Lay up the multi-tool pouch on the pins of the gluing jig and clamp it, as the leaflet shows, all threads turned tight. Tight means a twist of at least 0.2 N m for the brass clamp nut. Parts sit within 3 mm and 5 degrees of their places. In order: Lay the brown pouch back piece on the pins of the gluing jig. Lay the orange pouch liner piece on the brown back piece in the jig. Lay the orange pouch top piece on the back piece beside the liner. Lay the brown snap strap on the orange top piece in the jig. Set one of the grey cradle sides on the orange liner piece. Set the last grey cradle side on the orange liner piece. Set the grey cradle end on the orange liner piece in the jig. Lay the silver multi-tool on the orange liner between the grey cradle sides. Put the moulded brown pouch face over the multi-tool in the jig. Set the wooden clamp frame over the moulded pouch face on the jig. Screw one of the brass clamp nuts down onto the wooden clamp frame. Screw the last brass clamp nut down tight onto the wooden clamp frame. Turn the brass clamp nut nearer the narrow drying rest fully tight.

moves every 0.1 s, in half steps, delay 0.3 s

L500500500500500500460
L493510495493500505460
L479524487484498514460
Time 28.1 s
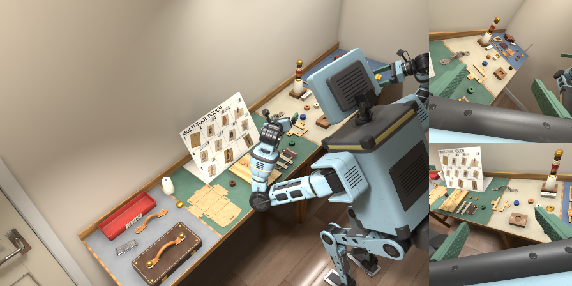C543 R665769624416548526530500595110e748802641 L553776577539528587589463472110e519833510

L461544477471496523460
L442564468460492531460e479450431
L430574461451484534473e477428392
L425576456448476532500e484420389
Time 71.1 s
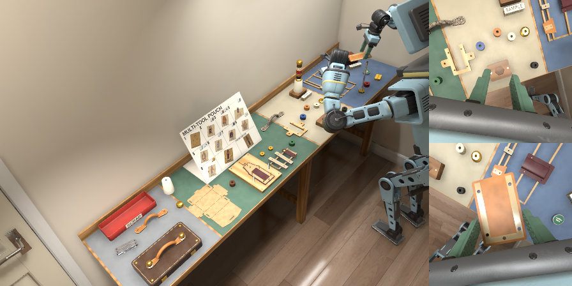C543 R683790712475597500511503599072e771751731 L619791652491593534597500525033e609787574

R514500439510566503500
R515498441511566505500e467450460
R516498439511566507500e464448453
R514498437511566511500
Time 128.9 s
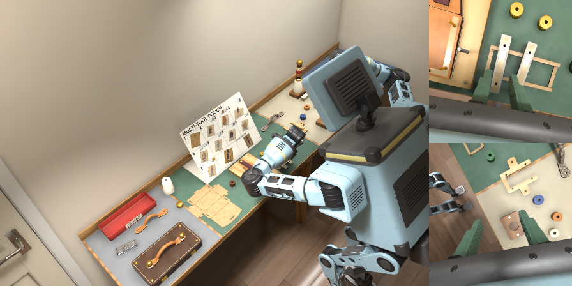C543 R610802638473595483449501586060e696778631 L551846573478595522569499572028e512802505

L500522500
L500514500
L500506500
hold
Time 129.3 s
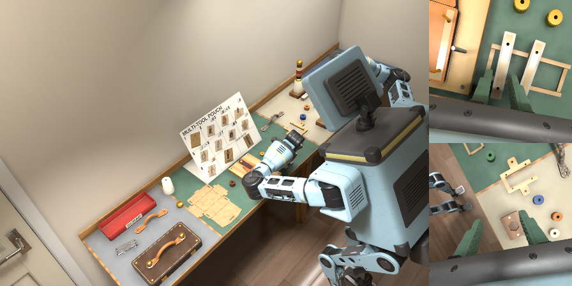C543 R610802638473595483449501586060e696778631 L551852573478595522569499572028e513805504

hold
L500500500500500500486
hold
hold
hold
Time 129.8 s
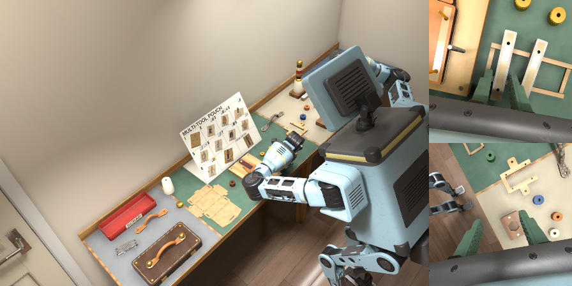C543 R610802638473595483449501586060e696778631 L551852573478595522569499572028e513805504

L500496500
L500478500500500500495
L498454498
L487428488
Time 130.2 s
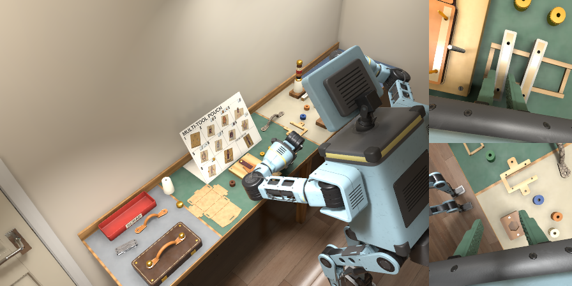C543 R610802638473595483449501586060e696778631 L551852573478595522569499572018e513805504

L469420472498502500500e469436478
L446436453e454430446
L427462436500502500500e455454414
L418486429
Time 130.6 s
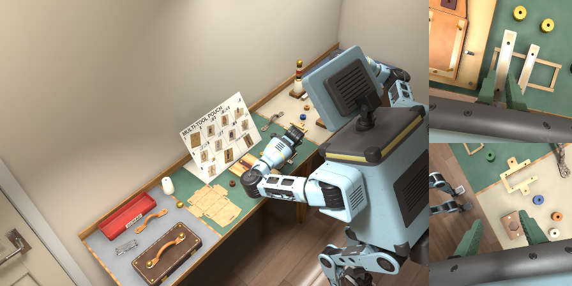C543 R610802638473595483449501586060e696778631 L548839570478595522570500572018e509797502

L418500431498502500500
L427520438
L440534450500502500500
L465540471500502500500
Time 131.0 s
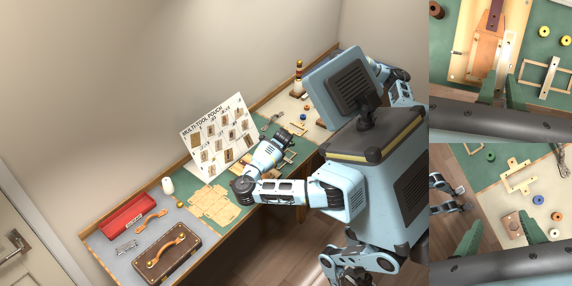C543 R610802638473595483449501586060e696778631 L531834556478595522571500571018e501790481

L487538490
L498524500
hold
hold
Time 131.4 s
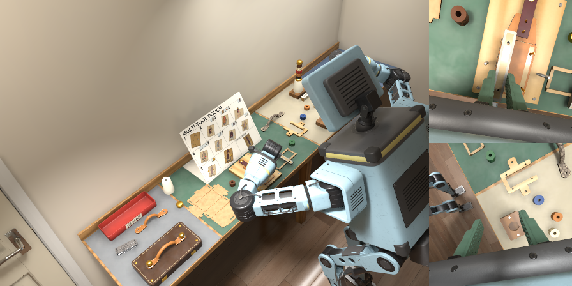C543 R610802638473595483449501586060e696778631 L522842549478595522572500570018e500793469

hold
L502500500
L504500501502500498500
L504504499
L500508498
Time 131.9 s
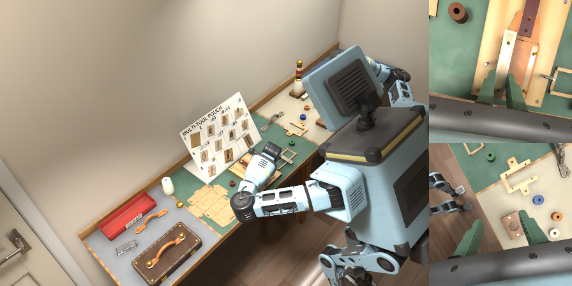C543 R610802638473595483449501586060e696778631 L522843549478595522572500570018e500793469

L500512500
L500512500
L500512500
L500512500
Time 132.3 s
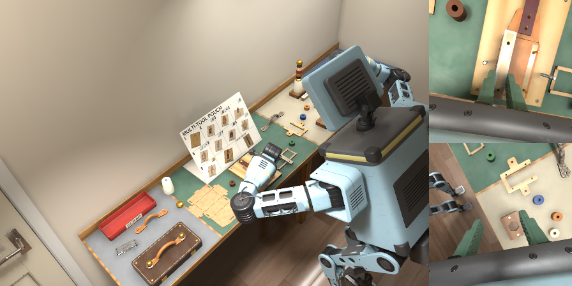C543 R610802638473595483449501586060e696778631 L523844549479595523572499570018e500794468

L500512500
L500512500
L500510500
L500508500
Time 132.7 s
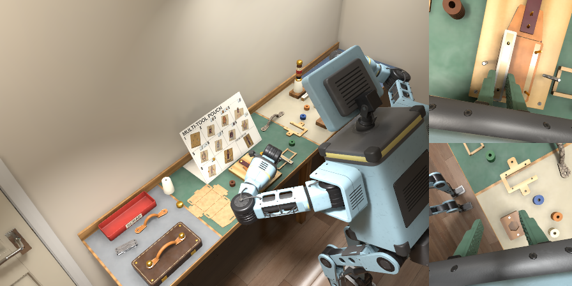C543 R610802638473595483449501586060e696778631 L523847549479595523572499570018e500795468

hold
hold
L500500500500502498510
L500500500500502498509
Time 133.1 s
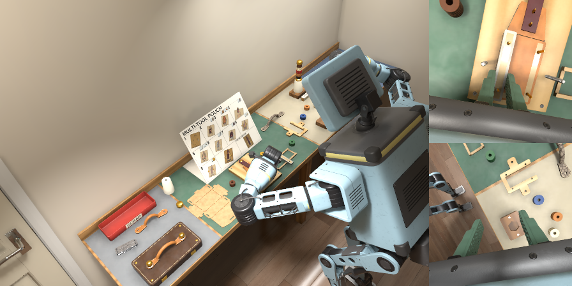C543 R610802638473595483449501586060e696778631 L523848549479595523572499570018e501796468

L500500498500500500500
hold
L500498500
L500482500e496486501
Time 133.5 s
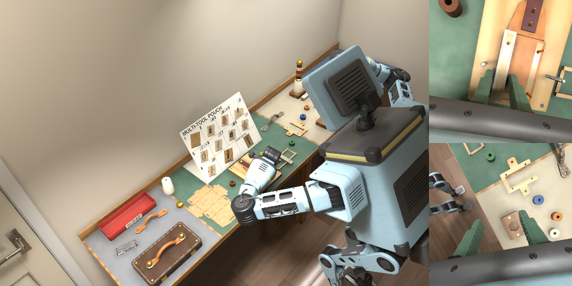C543 R610802638473595483449501586060e696778631 L523848549480595524572498569027e501796467

L500462502e493476505
L507446507
L516438514
L540448535
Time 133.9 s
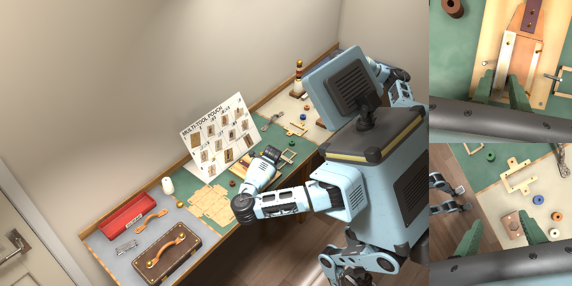C543 R610802638473595483449501586060e696778631 L523844549480595524572498569027e500793468

L565468557500502500500
L580486571
L581496573500502502500e530502611
L583502573502504502500e537500605
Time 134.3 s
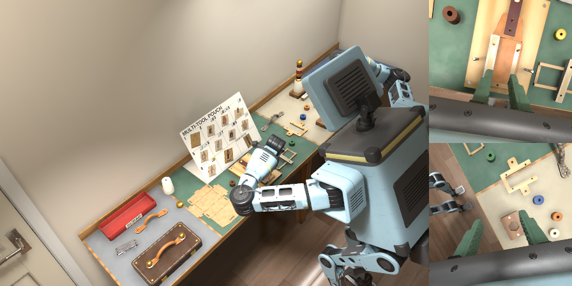C543 R610802638473595483449501586060e696778631 L531834556480595524573498569027e500791480

L583504573
L576520566502504500500
L567536559
L545546540
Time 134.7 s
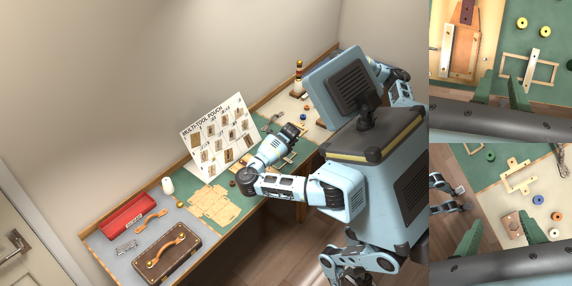C543 R610802638473595483449501586060e696778631 L549834572480595524574499567027e509792504

L522544521
L505530505
L500510500
hold
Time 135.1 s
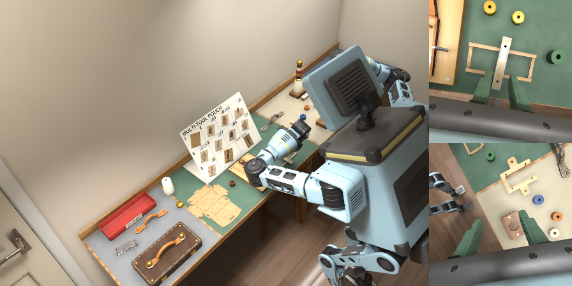C543 R610802638473595483449501586060e696778631 L560841581480595525575498566027e516796514

hold
L496514499500502500500
L494528499
L494534499500502500500
L496530499
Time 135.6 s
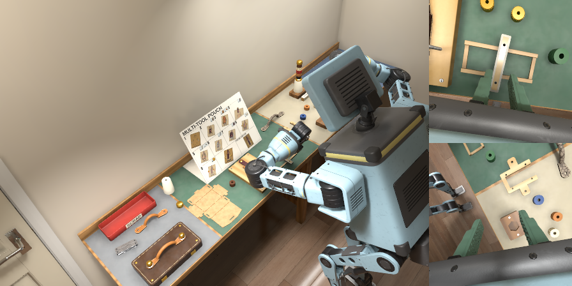C543 R610802638473595483449501586060e696778631 L560844581480595525575498566027e517798513

L498524500
L500516500
L500508500
hold
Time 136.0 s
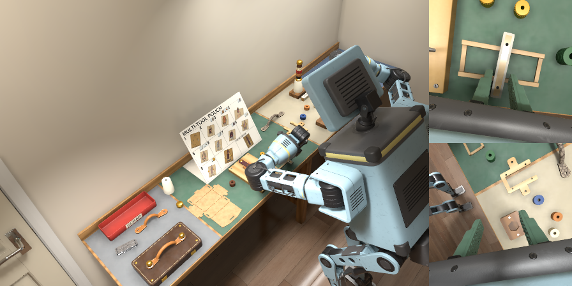C543 R610802638473595483449501586060e696778631 L559851581480595526576498565027e517801512

hold
hold
L500500500500500500487
hold
hold
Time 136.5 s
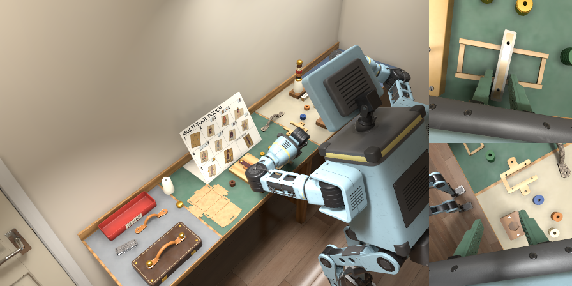C543 R610802638473595483449501586060e696778631 L559853581480595526576498565027e517802512

hold
L500490500
L500470500500500500495
L495446495
L484424486500498500500e481456494
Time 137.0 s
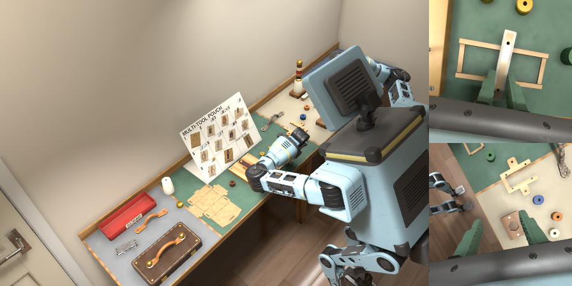C543 R610802638473595483449501586060e696778631 L559852581480595525576498565018e517802512

L466424467
L444442451498496500500
L427468436498496500500
L422488432498496500500
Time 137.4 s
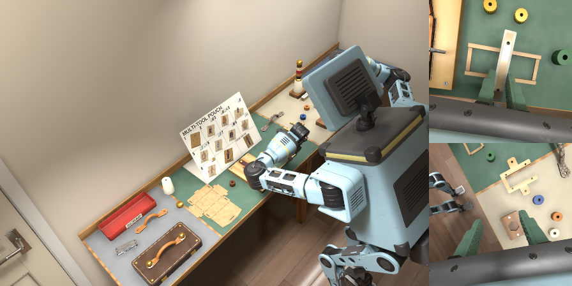C543 R610802638473595483449501586060e696778631 L557842580480595526575498566018e515796512

L426510434498496500500
L435528443
L454536462500498500500
L480540483
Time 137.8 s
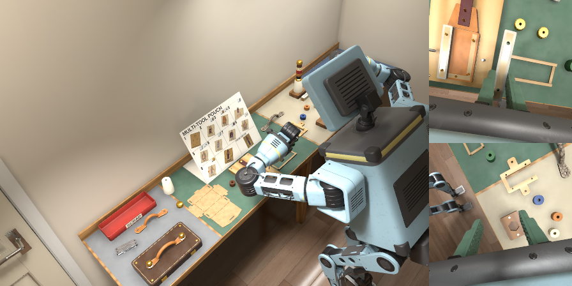C543 R610802638473595483449501586060e696778631 L543833567479595525574499568018e505791496

L494532497
L498516500
hold
L502500500
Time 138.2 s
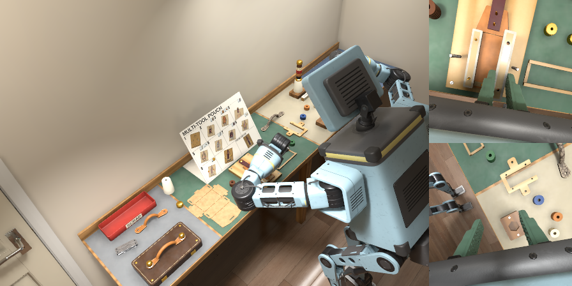C543 R610802638473595483449501586060e696778631 L533840559479595524573498569018e502794482

hold
L500502500
L500506500
L500508500498498500500
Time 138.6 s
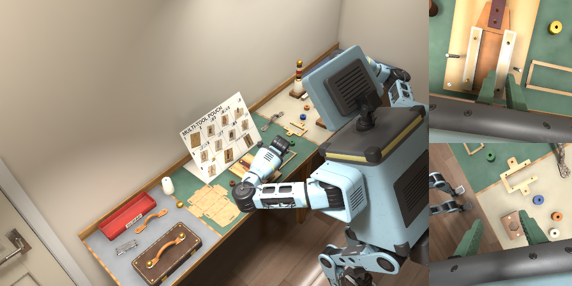C543 R610802638473595483449501586060e696778631 L533842559479595524573499569018e502795482

L500510500
L500510500500500500500
L500512500e498498498
L500512500
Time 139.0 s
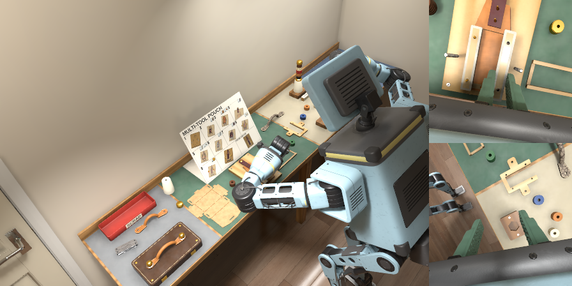C543 R610802638473595483449501586060e696778631 L533844559479595523572499569018e502796482

L500512502
L500510502
L502512500
L502512500
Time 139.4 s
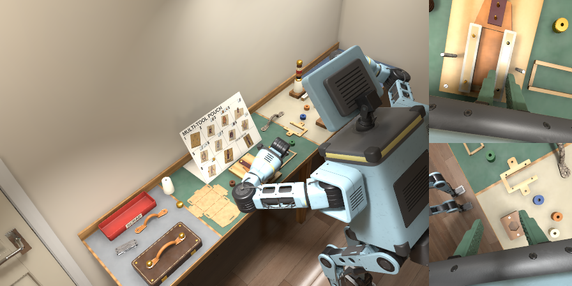C543 R610802638473595483449501586060e696778631 L533846558479595523572499569018e502796482

L502508502
hold
hold
L500500500
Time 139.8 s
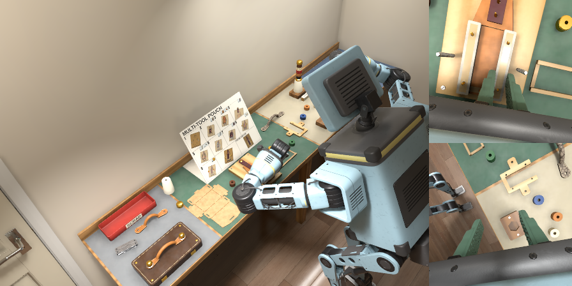C543 R610802638473595483449501586060e696778631 L533848558479595523572499569018e502797482

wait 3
L500500500500500500510
L500500500500500500509
hold
hold
L500498500
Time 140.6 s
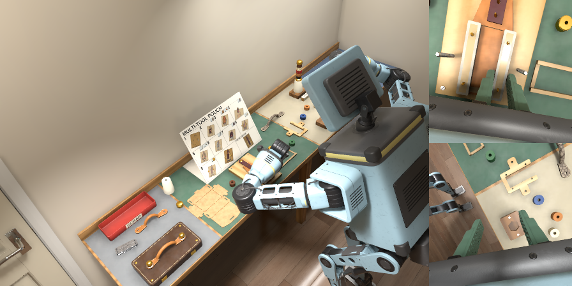C543 R610802638473595483449501586060e696778631 L533849559479595523572499569028e502797482

L502480500
L500460500
L493444495500498500500
L482436486498494498500
L454448468498486498500
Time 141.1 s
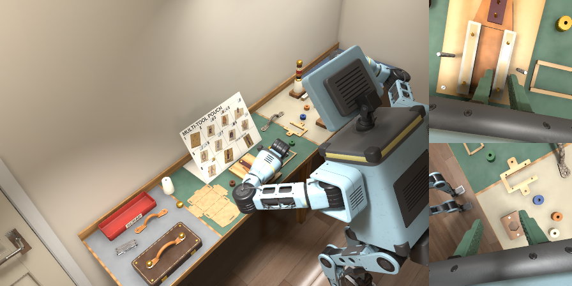C543 R610802638473595483449501586060e696778631 L533847558479595523572499569027e502797482

L428466449499476496500
L413482437497466496500e489476424
L410490434497458496500e493478425
L407494436496454498500
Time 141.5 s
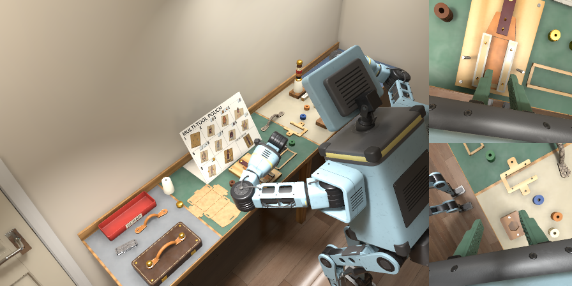C543 R610802638473595483449501586060e696778631 L526834554478595521567499575027e500790474

L409494436496454498500
R500500500 L410494434496456499500
L410494432496456499500
L410492434498454502500
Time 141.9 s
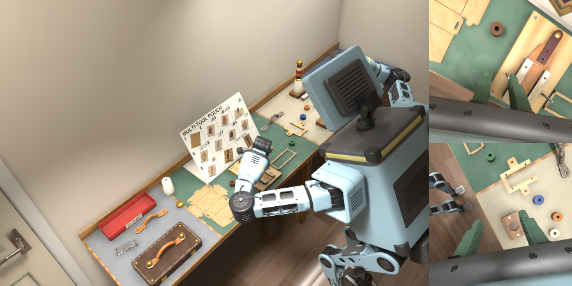C543 R610802638473595483449501586060e696778631 L506832540476596511540500592027e499786459

L409492436498454504500
L409494436498456504500e506486469
L412494434497456506500e506484472
L412492434497456508500
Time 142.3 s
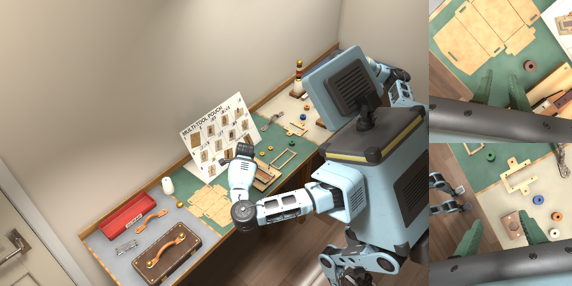C543 R610802638473595483449501586060e696778631 L486830525474596500507502600027e500784448

L412494434497456508500
L410492434499456508500
L411492436499458510500
L413492439499464510500
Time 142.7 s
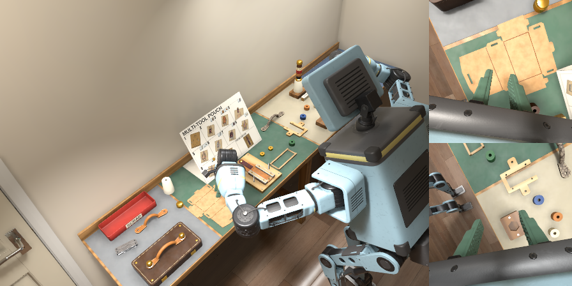C543 R610802638473595483449501586060e696778631 L466829511472595489473503596027e501782444

L418494443499474508500
L437494456499484506500
L457496470499492504500
L479498487
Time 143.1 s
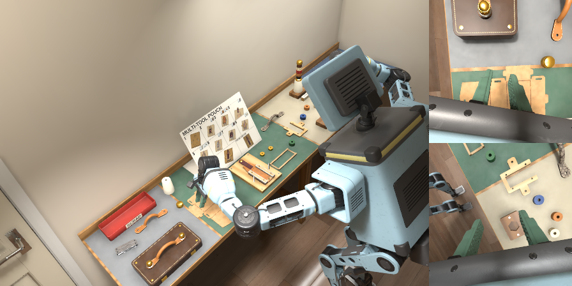C543 R610802638473595483449501586060e696778631 L446827497471593479446502584027e501781443

L494500497
hold
hold
hold
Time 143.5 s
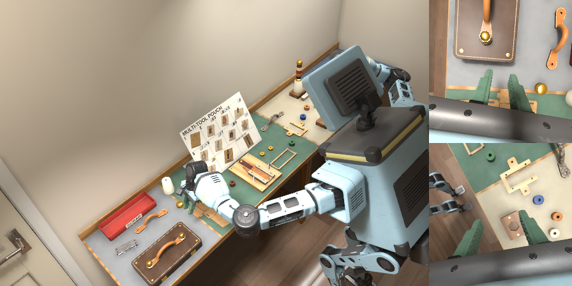C543 R610802638473595483449501586060e696778631 L438827492470593478441501581027e501781444

B500498501
B501495501
B501492502
B501490503
B502487503
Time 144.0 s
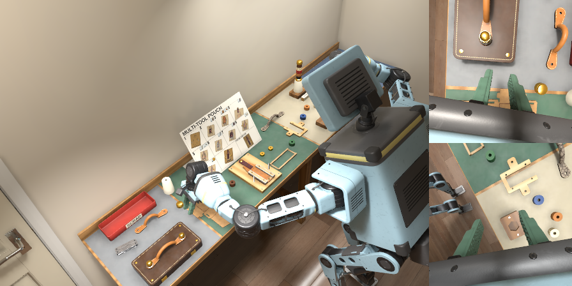C543 R611802638473595483449501586060e696778631 L439827492470593478442501581027e502781444

B502485504
B502483505
B503481505
B503478505
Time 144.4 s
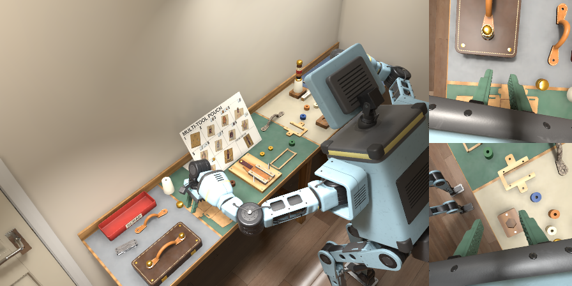C543 R613802642473595483448501585060e699778636 L443827494470593477441501581027e506781447

B503476506
B504474507
B504473507
B504471508
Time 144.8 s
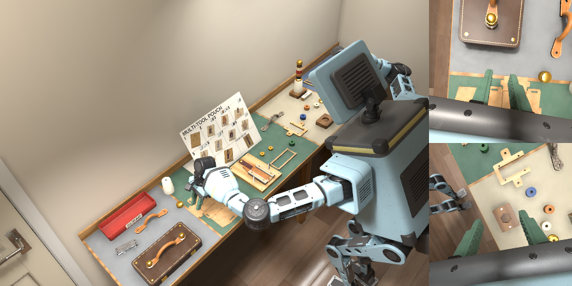C543 R616802649474595482447501585060e702778644 L449827498470593477440501580027e513781452

B504469508
B505467509
B505466509
B505465509
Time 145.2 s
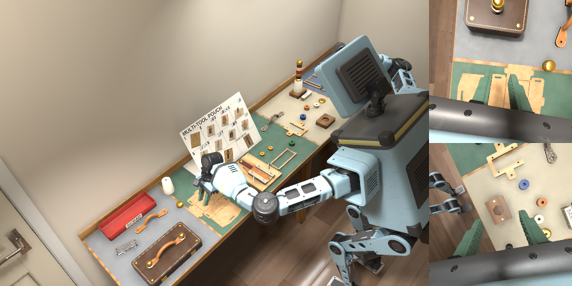C543 R621802658474595482445501583060e707778655 L457827503471593476438501578027e522781458

B505464509
B505463510
B505462511
B506461511
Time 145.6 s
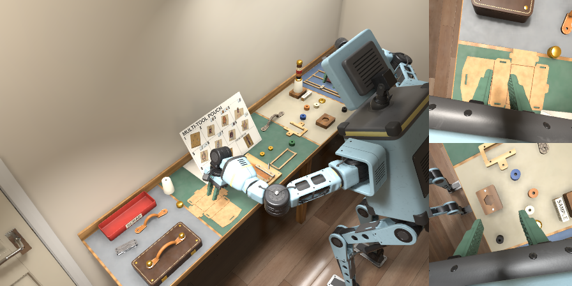C543 R626802668474595481443501582060e711778666 L466827509471593475436501577027e530781465

B506460510
B506460510
B506460510
B505460511
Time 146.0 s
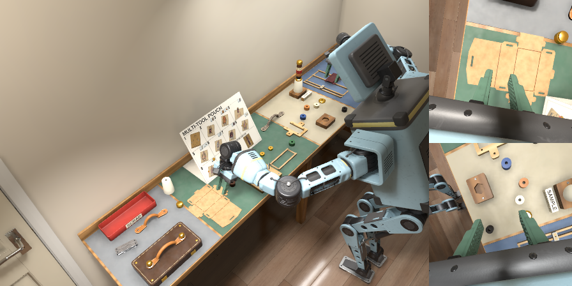C543 R632802682475595480440501580060e718778685 L478827518472593474433501574027e545781477

B505460511
B506461510
B506462510
B505462510
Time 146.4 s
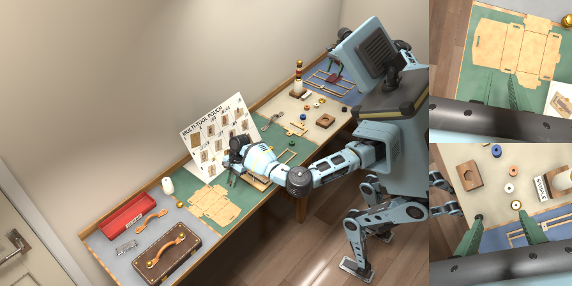C543 R638802695476595479437501578060e723778701 L488827526473593473431501572027e558781487

B505462510
B505463510
B505465509
B505466509
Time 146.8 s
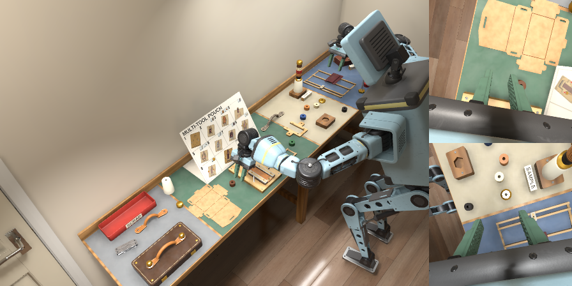C543 R642802708476595478435501576060e728778716 L498827535474593473429501570027e569781498

B505467509
B505469508
B504471507
B504472507
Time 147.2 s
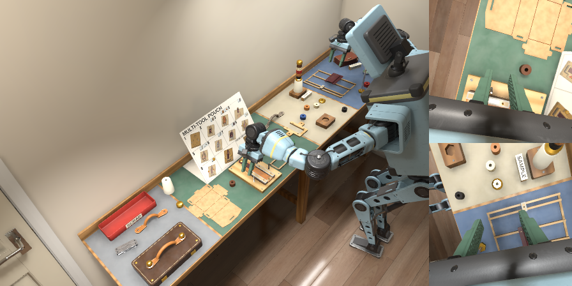C543 R646802720477595478433501574060e731778730 L507827542475593472427501568027e578781507

B503474507
B503476507
B503478506
B503481505
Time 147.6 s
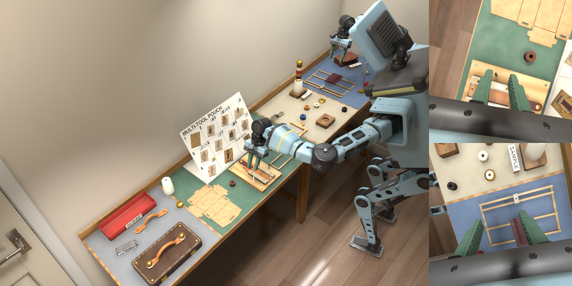C543 R649802729477595477431501573060e734778739 L513827548475593471425501567027e584781514

B502483504
B502485504
B502487504
B502490503
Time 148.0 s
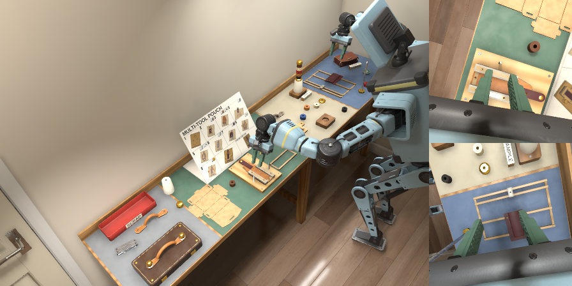C543 R651803736478595477430501571060e736778750 L519827554476593471424501565027e592781521

B501493502
B500495501
hold
hold
